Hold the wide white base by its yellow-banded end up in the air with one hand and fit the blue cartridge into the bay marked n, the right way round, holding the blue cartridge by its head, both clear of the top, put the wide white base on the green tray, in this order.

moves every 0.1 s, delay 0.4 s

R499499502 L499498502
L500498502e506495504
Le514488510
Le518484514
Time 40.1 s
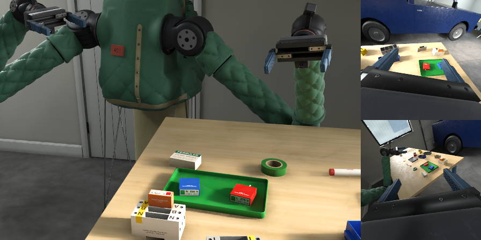C521 R419535526576519437435510424110e298615595 L561549457460528413412514545110e609637573

R500498501 Le519482514
Le519481515
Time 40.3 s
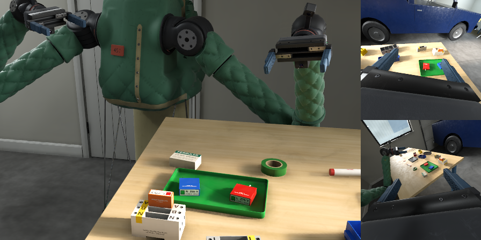C521 R418535526576519438435510424110e298615595 L561549457460528413412513545110e609637573

L499498501e518480514
Le517480513
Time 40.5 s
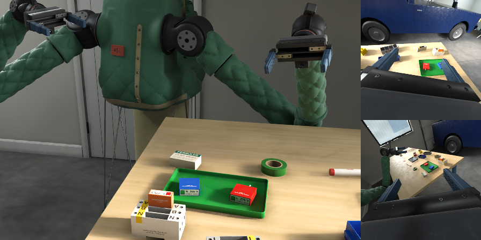C521 R418535526576519438435510424110e298615595 L561549457460528413412513545110e612634575

Le517480513
R499499502 Le516480512
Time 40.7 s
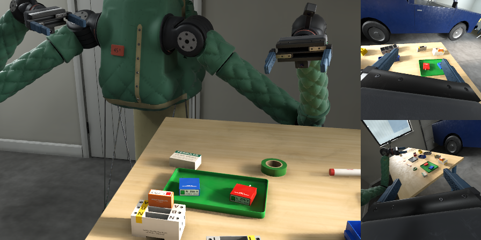C521 R419535526576519438435510424110e298615595 L561549457460528413412513545110e616631578

Le515480511
Le514480511
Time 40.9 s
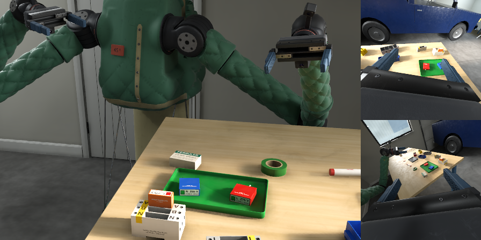C521 R419535526576519438435510424110e298615595 L561549457460528413412513545110e620626582

Le511482509
hold
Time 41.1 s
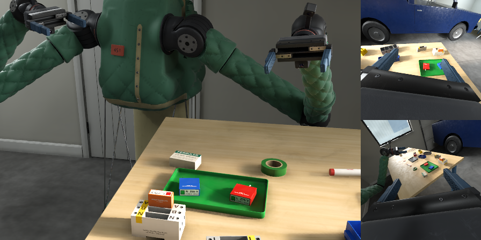C521 R419535526576519438435510424110e298615595 L561549457460528413412513545110e623622585

hold
hold
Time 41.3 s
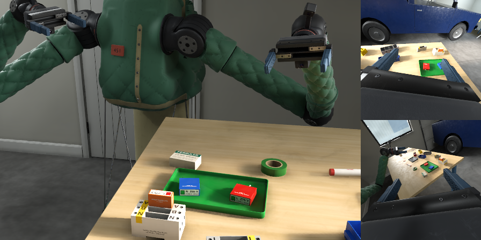C521 R418535526576519438435510424110e298615595 L561549457460528413412513545110e626618588

R505503491500499501474 L494502499502499500460
R510508480501497503500 L488506496505497499460
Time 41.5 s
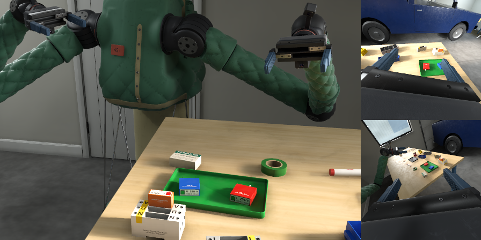C521 R418535526576519438435510424110e298615596 L561549457460528413412513545110e629614590

R513512472501496504500 L485508494507496499460
R516514466501496505500 L483508494508496499469
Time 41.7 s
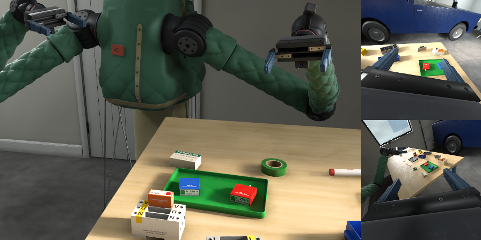C521 R418535526576519438435510424110e298615596 L561549457460528413412513545110e629614591

R519517459502495506500 L482509494508496499500
R522520453502494507500 L480510493509495499500e509469481
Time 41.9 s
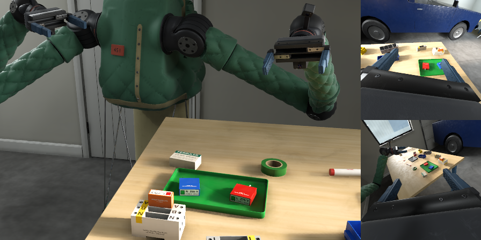C521 R420536523576520439436509424097e299615594 L559550457461530413411512544108e629613590

R523522450502494507500 L477513491511494499500e509461476
R524521449502494507500 L473516490512494498500e507455471
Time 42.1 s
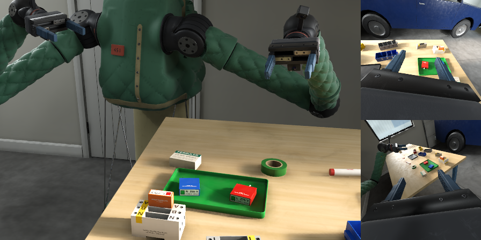C521 R423539516578523441438508422084e301615590 L556553455464535414410511542069e631610587

R524522448502494507500 L472517490513494498500e506450469
R524522448502494507500 L471518490513493499500
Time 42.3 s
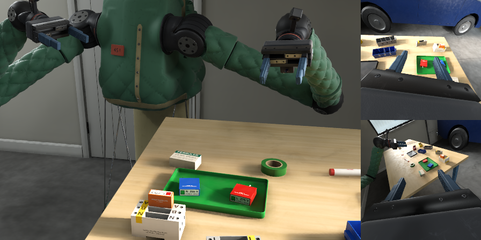C521 R428544506579528445442506419084e305614584 L552555453467541415408509539066e632605584

R524522448502494508500 L470518489513493499500
R523520449502494508500 L471518490514493498500
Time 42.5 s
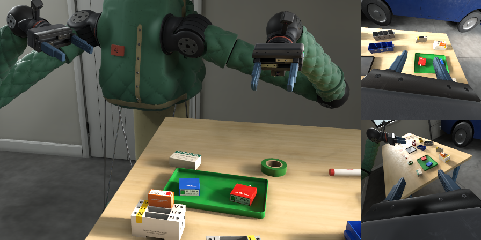C521 R434549494580533450445504416084e310613578 L547559450472549417407506536066e634597579

R524521448502494507500 L470520491514493498500
R523521449502494507500 L472520491513494499500
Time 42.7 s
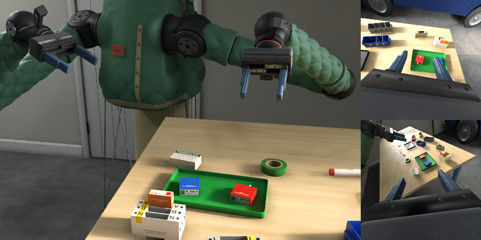C521 R440554482580539454450503414084e316611571 L540564447476557421405504531066e635587573

R523521449502494508500 L472519491513494499500
R524521448502494508500 L472520491513494498500
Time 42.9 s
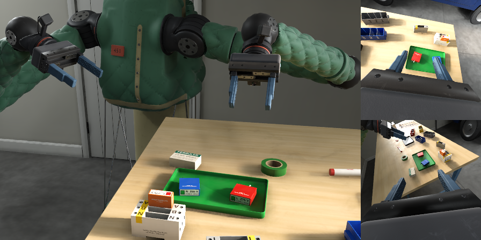C521 R445560470580544459454502411084e322608563 L534568444481565426404502526066e635575565

R523521448502495507500 L473520492512494498500
R523520447501495507500e554478469 L474519492511494499500e466450463
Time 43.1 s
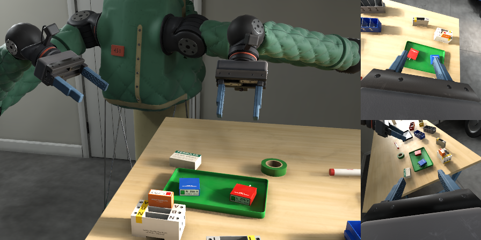C521 R451565458579549464458501409084e330605556 L528573442486573433402500521066e634560557

R522520449501494508500e557476472 L478516494510495499500
R522519452502495507500 L481514495509496500500
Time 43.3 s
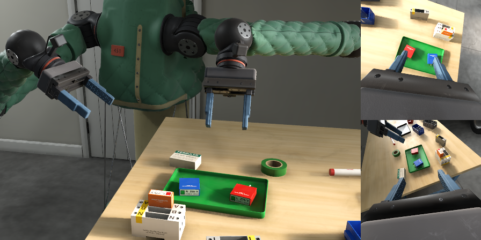C521 R456570447578555470463500407084e338600549 L522578439490579440401500516066e630545550

R520516457501496506500 L483511496508496500500
R515513465501496506500 L485510497507497499500
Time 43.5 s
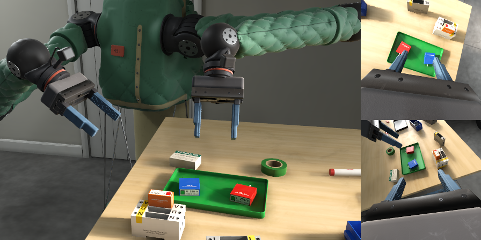C521 R462575434576559474468500405084e347595543 L516583437494585447401500511066e624531542

R512510471501497505500 L485508497506497499500
R510507476500498504500 L487508497505497499500
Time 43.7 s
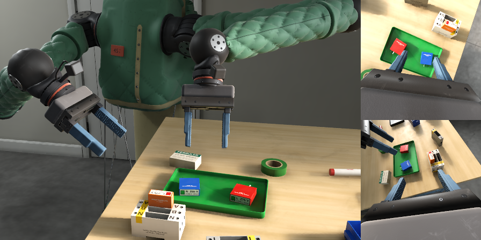C521 R467581423574564479473500404084e359590537 L511587435496588453400500507066e617523535

R505503488 L492504499
R501499498
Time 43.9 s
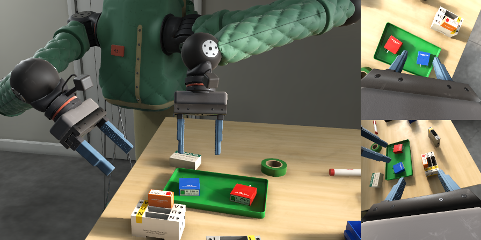C521 R471585414572567483476500403084e371584532 L508590434498591459400499504066e612518530

hold
hold
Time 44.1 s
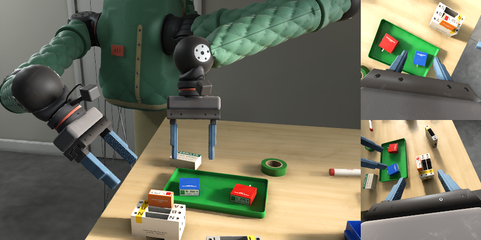C521 R474587407570570486479501402084e381577529 L505593433499593463400500502066e607514526

hold
hold
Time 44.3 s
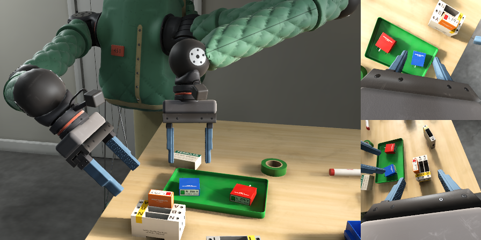C521 R475588405569571486480500402084e386574527 L503594432500593464400500501066e604512524

hold
hold
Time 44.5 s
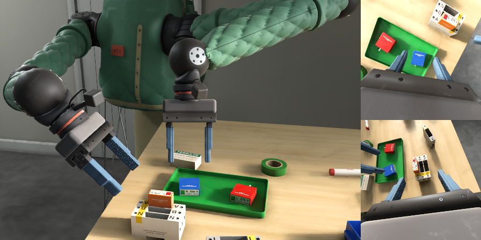C521 R475588405569571485479500402084e386574527 L503594432500593464400500501066e604512524

R499497503 L500497502
R498496504 L499496503
R498496503
hold
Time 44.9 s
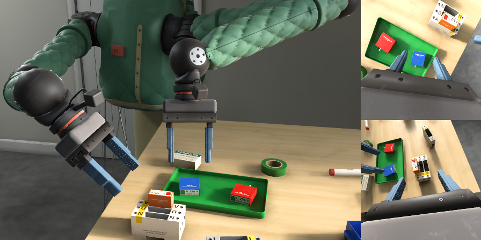C521 R475588405569571485479500402084e386574527 L504594432500593464400500501066e604512524

L500498501
hold
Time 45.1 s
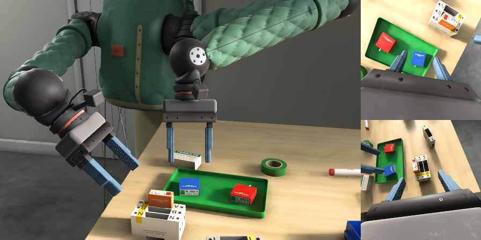C521 R475588405569571485479500402084e386574527 L504594432500593464400500501066e604512524

R500498502 L500498501500500500496
R501504502 L500503501
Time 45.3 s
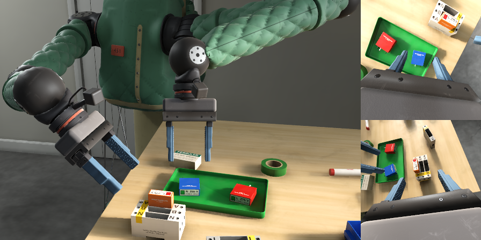C521 R475587405569571485479500402084e385574527 L503593433500593464400500501066e604512524

R503513501 L499509499
R505521500 L499513497
R506526499 L500515497
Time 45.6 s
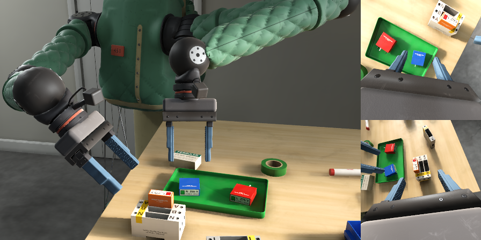C521 R475588405569571485479500402084e385574527 L503593433500593464400500501066e604512524

R507526499 L500517497e494509490
R508522500 L500517496500501500500e493510489
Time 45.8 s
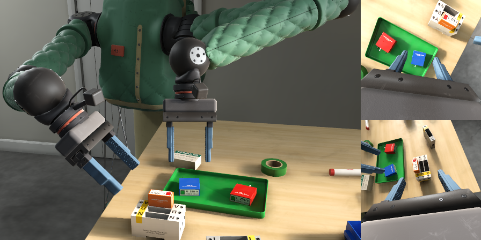C521 R475589405569571485479500402084e385575528 L504594433500593464400500501062e604512524

R508517501 L500516497e491505489
R508514500 L499513498
